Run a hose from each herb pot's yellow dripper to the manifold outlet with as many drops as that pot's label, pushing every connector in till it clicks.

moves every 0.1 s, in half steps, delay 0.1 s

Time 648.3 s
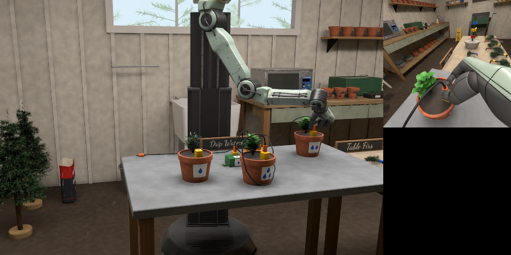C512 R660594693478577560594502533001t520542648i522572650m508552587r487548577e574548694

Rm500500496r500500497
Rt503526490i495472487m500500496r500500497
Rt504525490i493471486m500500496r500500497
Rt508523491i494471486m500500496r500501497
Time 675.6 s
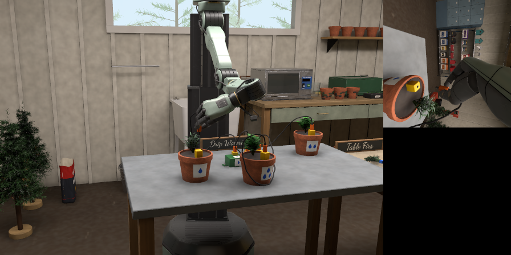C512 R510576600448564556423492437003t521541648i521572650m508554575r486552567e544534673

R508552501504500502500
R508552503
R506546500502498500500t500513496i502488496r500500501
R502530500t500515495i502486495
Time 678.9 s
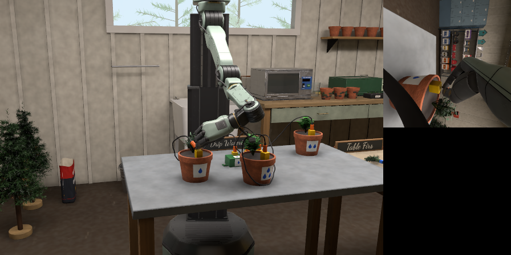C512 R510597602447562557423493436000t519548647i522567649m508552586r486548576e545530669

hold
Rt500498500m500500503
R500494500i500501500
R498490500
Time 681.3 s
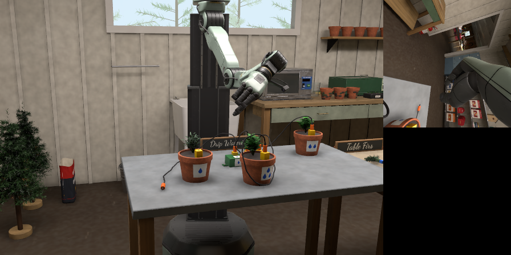C512 R546555572439579505477488404012t519533649i521578650m508552590r486548579e555534677

R591480543494462504500
R588486553494464506500
R584492560496464506500
R581498568496464506500
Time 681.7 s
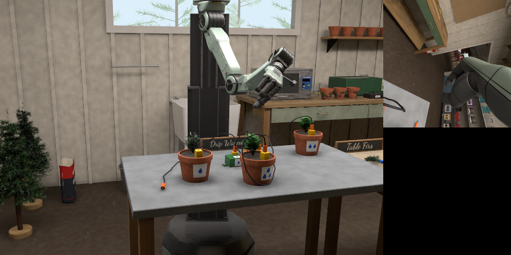C512 R567550581439577483505482402012t519533649i521578650m508552590r486548579e558543689

R576504578497464508500
R570510583499464510500
R562518589499466510500
R555524592499466510500
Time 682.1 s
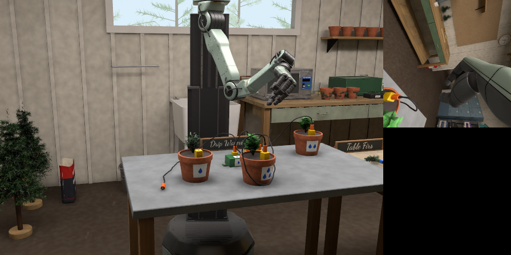C512 R584550596442573464534481408012t519533649i521578650m508552590r486548579e558552705

R545530594501466512500
R537532595501468514500
R527534588503472514500
R520534576503476512500
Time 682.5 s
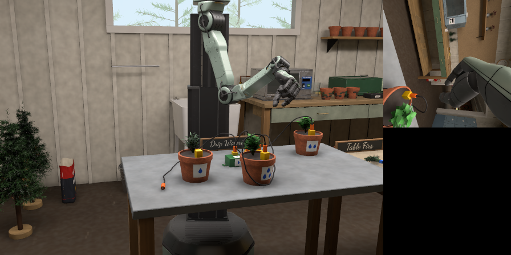C512 R595555616447567448558484420012t519533649i521578650m508552590r486548579e551559722

R516532559503482508500
R511528545506488506500
R506520529504492504500
R503510516502496502500
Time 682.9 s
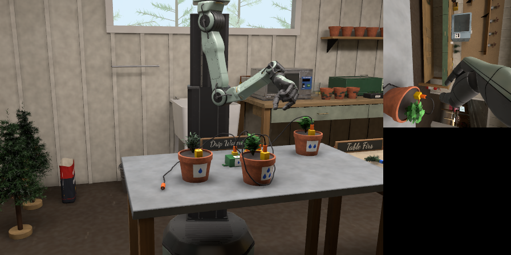C512 R598561630450564442570490430012t519533649i521578650m508552590r486548579e544562731

R499506508
R500502502502500500500
hold
hold
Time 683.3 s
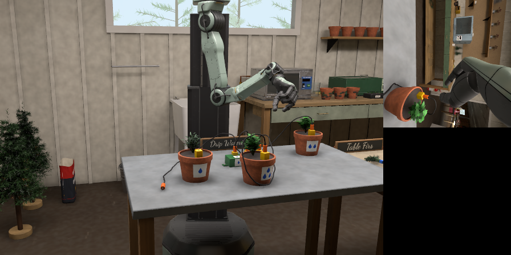C512 R599563633451564441572492431012t519533649i521578650m508552590r486548579e542563733

hold
B495500500
B486500500
B476500500
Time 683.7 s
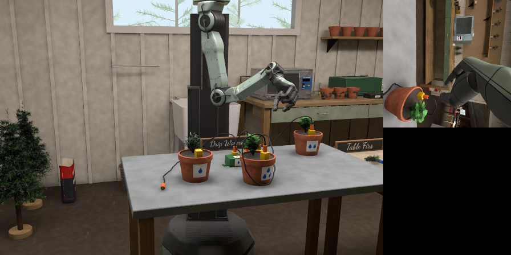C512 R599563633451564441572492431012t519533649i521578650m508552590r486548579e543563733

B467500500
B458500500
B451500500
B447500500
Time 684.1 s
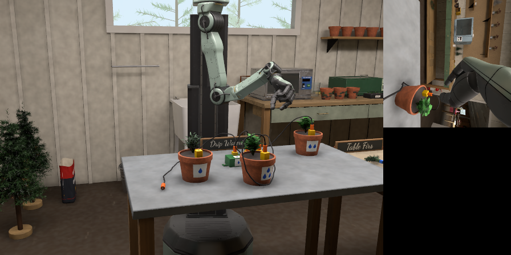C512 R599563647451564442572492431012t519533649i521578650m508552590r486548579e542563747

B444500499
B441500499
B441500500
B443500500
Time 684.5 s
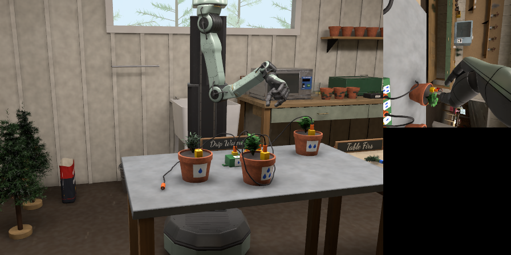C512 R598563671451564442572492431012t519533649i521578650m508552590r486548579e542563771

B446500500
B451500500
B458500500
B466500500
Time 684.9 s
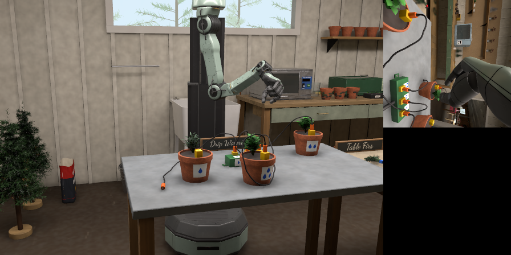C512 R598562696451564441572492431012t519533649i521578650m508552590r486548579e542563795

B474500500
B483500500
hold
B500500497
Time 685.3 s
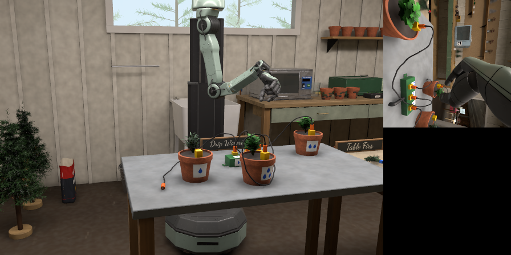C512 R598562708451564441572492431012t519533649i521578650m508552590r486548579e542563807

B501500492
B500500485
B500500479
R498498504 B500500474
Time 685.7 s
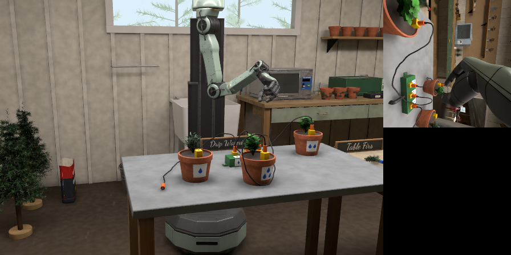C512 R595563705449564443570492429012t519533649i521578650m508552590r486548579e541563807

B500500469
B500500464
B500500459
R498500500 B500500455
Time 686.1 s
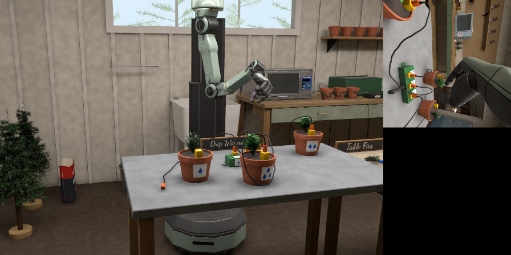C512 R582563700444564448563492423012t519533649i521578650m508552590r486548579e538563806

B500500450
B500500446
B500500443
R498500498 B500500440
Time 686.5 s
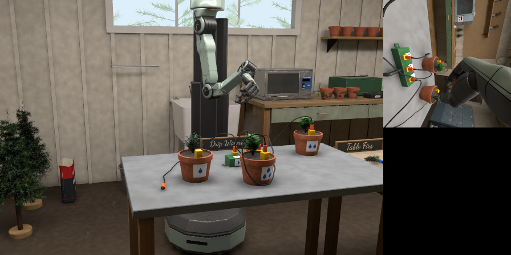C512 R560563693437564456551492414012t519533649i521578650m508552590r486548579e533563805

B500500437
B500500435
B500500433
B500500431
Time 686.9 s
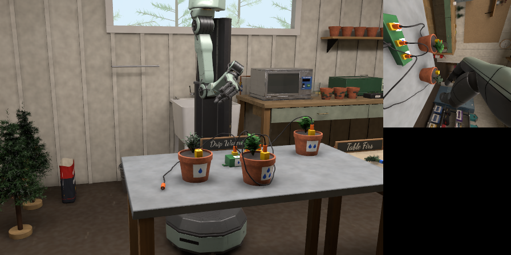C512 R532563689430564469534492406012t519533649i521578650m508552590r486548579e526563804

B500500431
B500500431
B500500431
B500500431
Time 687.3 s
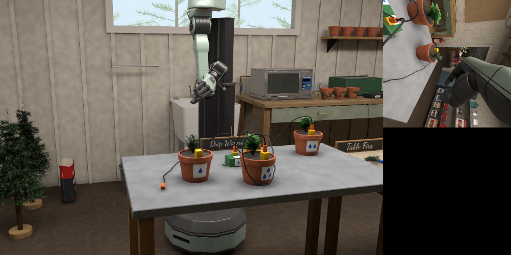C512 R500563691425564485513492401012t519533649i521578650m508552590r486548579e519563805

B500500433
B500500435
B500500437
B500500439
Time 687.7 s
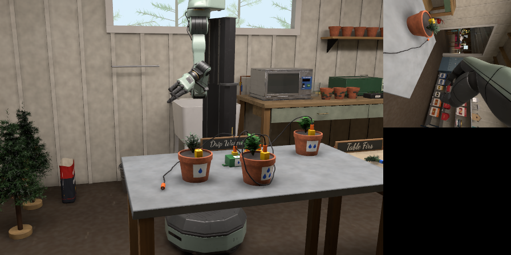C512 R470563700423564500493492401012t519533649i521578650m508552590r486548579e512563807

B500500442
B500500446
B500500450
R502500500 B500500454
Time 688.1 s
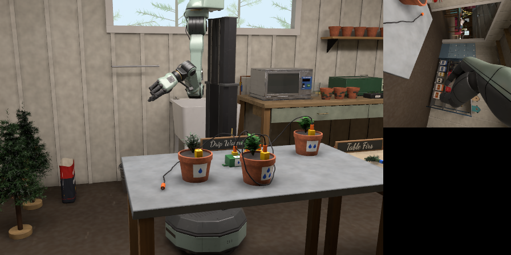C512 R446563712425564514475492403012t519533649i521578650m508552590r486548579e506563811

B500500458
B500500463
B500500468
B500500474
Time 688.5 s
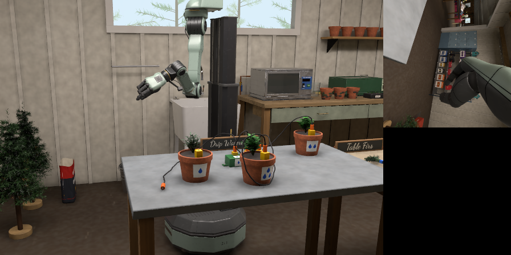C512 R431563724427564524463492408012t519533649i521578650m508552590r486548579e503563813

B500500479
R502500498 B500500485
B500500491
hold
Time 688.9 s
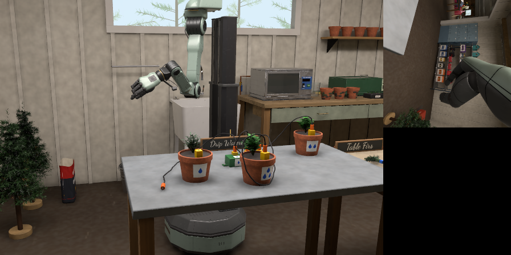C512 R423563730429564529457492410012t519533649i521578650m508552590r486548579e501563815

B505500499
B513500500
B523500501
B532500501
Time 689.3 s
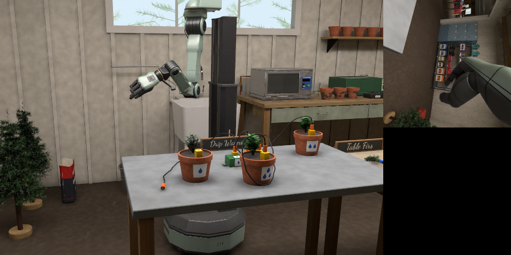C512 R421562731429564529456492411012t519533649i521578650m508552590r486548579e499563814

B540500501
B547500501
B552500501
B556500500
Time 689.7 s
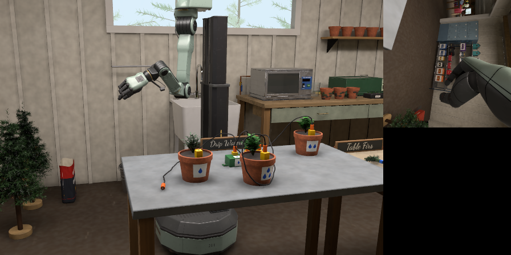C512 R405563725429564529456492410012t519533649i521578650m508552590r486548579e483563809

B559500500
B561500500
B560500501
B557500501
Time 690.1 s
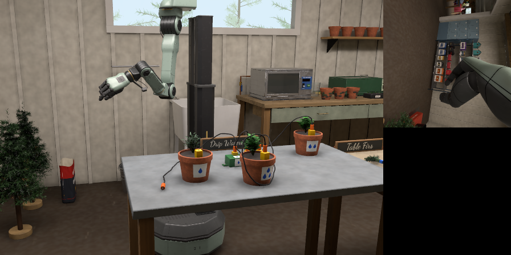C512 R380563717429564529456492410012t519533649i521578650m508552590r486548579e459563801

B553500501
B549500500
B543500500
B535500500
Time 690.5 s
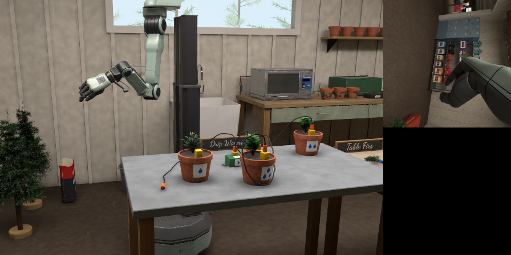C512 R358563709429564529456492410012t519533649i521578650m508552590r486548579e436563793

B526500500
B517500500
B508500500
hold
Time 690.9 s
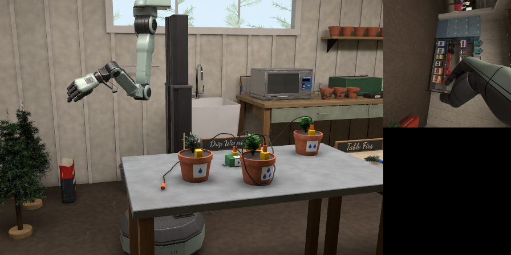C512 R346563705429565529456492410012t519533649i521578650m508552590r486548579e424563789

hold
hold
hold
hold
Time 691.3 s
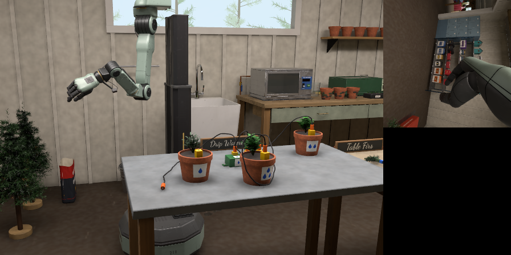C512 R346563705429564529456492410012t519533649i521578650m508552590r486548579e424563789

hold
hold
hold
B503500500
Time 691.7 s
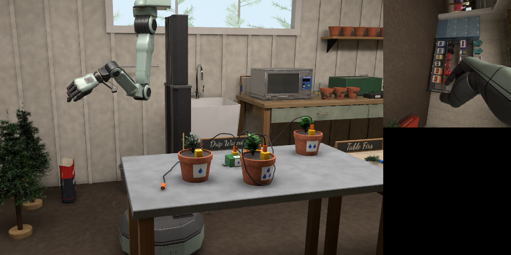C512 R346563705429564529456492410012t519533649i521578650m508552590r486548579e424563789

B511500500
B520500500
B529500500
B537500500
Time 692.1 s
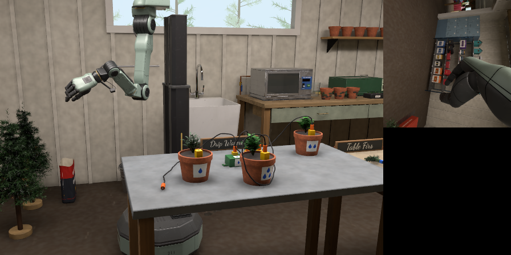C512 R343562704429564529456492410012t519533649i521578650m508552590r486548579e420563788

B544500500
B549500500
B554500500
B558500500
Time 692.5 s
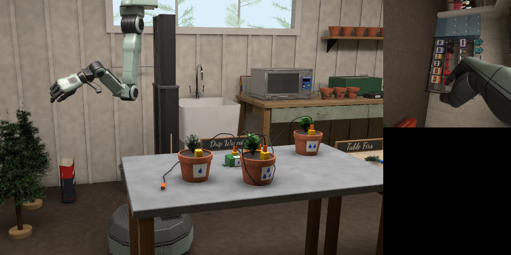C512 R324563697429564529456492410012t519533649i521578650m508552590r486548579e402563782

B560500500
B561500500
B560500501
B558500501
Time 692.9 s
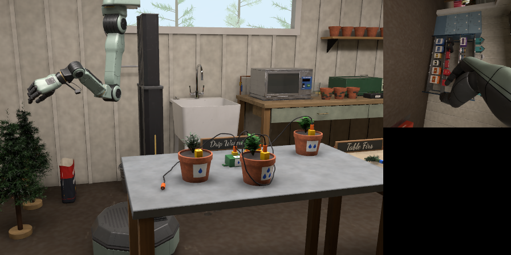C512 R299563689429564529456492410012t519533649i521578650m508552590r486548579e377563774

B554500500
B550500500
B544500500
B537500500
